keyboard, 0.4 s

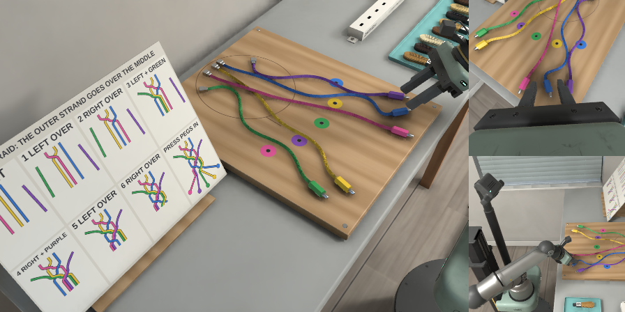R 377 694 788, -65 76 0, 0 1 100, 42. Camera 751, 0 75 66, 100 0 0

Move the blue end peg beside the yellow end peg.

> a8 f34 s1
